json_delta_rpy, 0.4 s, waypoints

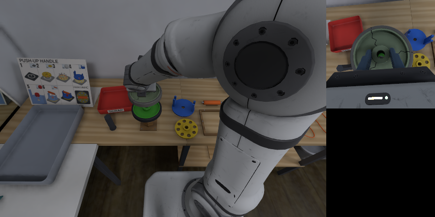R 483 232 283, 61 1 -80, 1 -100 0, 43. Base. Camera -1 150 742, 63 0 -78, -1 -100 0

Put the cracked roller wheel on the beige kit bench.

{"arm": {"position": {"x": 130.7, "y": -59.0, "z": -6.6}, "rotation": {"roll": -0.3, "pitch": -0.1, "yaw": -10.2}, "grip": 0.31}}
